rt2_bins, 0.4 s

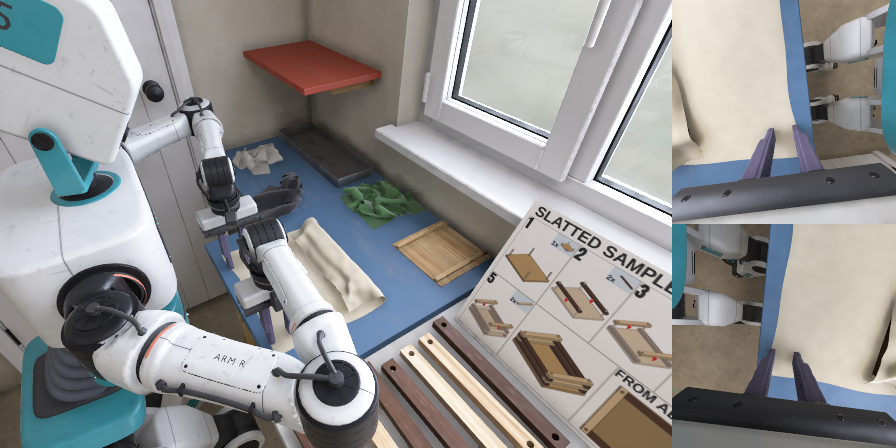R 290 -181 774, 0 0 -100, 100 0 0, 32. L 291 70 773, 0 0 -100, -100 -1 0, 32. Base. Camera 147 -648 1452, 40 66 -63, 85 -52 -1

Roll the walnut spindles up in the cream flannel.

0 129 128 126 128 128 128 200 129 128 126 128 128 128 201 128 128 128
